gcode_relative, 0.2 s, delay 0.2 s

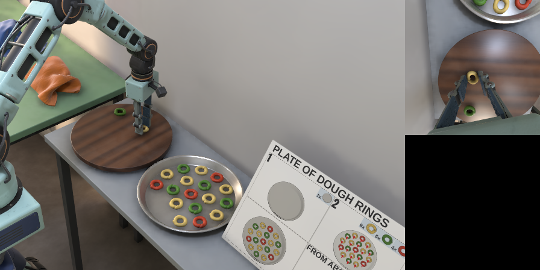R 589 145 56, 0 0 -100, -95 -32 0, 33. Base. Camera -238 -874 1110, 57 52 -64, 71 -70 6

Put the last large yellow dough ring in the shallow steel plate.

G91 G1 X-19.6 Y-30.5 Z9.7 A-0.2 B0.1 C2.9 S30.6
